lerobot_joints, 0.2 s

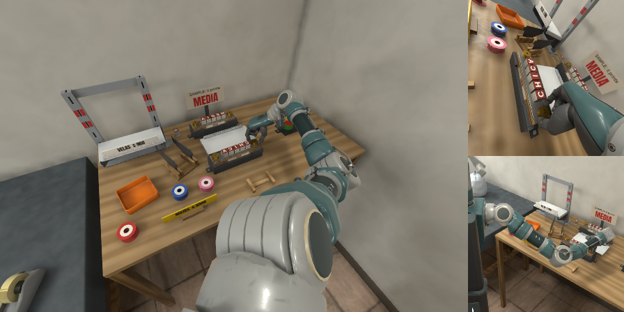R joints -38 49 69 66 87 -79 -66, 187 -703 877, 1 1 -100, 100 6 2, 12, tips 15 29 125, 15 69 125, 7 43 74, -10 40 66, -21 39 60. Torso joints 724. Base. Head -72 47. Camera 75 -83 1445, 22 -65 -73, -95 -32 0
{"j1.pos": -38.1, "j2.pos": 49.3, "j3.pos": 68.9, "j4.pos": 65.5, "j5.pos": 87.0, "j6.pos": -79.2, "j7.pos": -65.7, "grip.pos": 12, "thumb_x.pos": 14.9, "thumb_y.pos": 29.2, "thumb_z.pos": 124.7, "index_x.pos": 15.3, "index_y.pos": 68.8, "index_z.pos": 125.1, "middle_x.pos": 6.7, "middle_y.pos": 43.3, "middle_z.pos": 74.1, "ring_x.pos": -9.7, "ring_y.pos": 40.3, "ring_z.pos": 65.9, "little_x.pos": -21.3, "little_y.pos": 38.9, "little_z.pos": 59.6, "t1.pos": 723.7, "forward.pos": 0.0, "left.pos": 0.0, "turn_left.pos": 0.0, "pan.pos": -71.5, "tilt.pos": 46.6}

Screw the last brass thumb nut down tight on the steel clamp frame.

{"j1.pos": -38.1, "j2.pos": 49.4, "j3.pos": 68.9, "j4.pos": 65.6, "j5.pos": 86.8, "j6.pos": -79.0, "j7.pos": -65.4, "grip.pos": 0, "thumb_x.pos": 15.9, "thumb_y.pos": 38.2, "thumb_z.pos": 121.7, "index_x.pos": 16.3, "index_y.pos": 58.8, "index_z.pos": 123.1, "middle_x.pos": 6.7, "middle_y.pos": 43.3, "middle_z.pos": 71.1, "ring_x.pos": -9.8, "ring_y.pos": 40.3, "ring_z.pos": 62.9, "little_x.pos": -21.3, "little_y.pos": 38.8, "little_z.pos": 57.6, "t1.pos": 723.7, "forward.pos": 0.0, "left.pos": 0.0, "turn_left.pos": 0.0, "pan.pos": -71.5, "tilt.pos": 46.6}
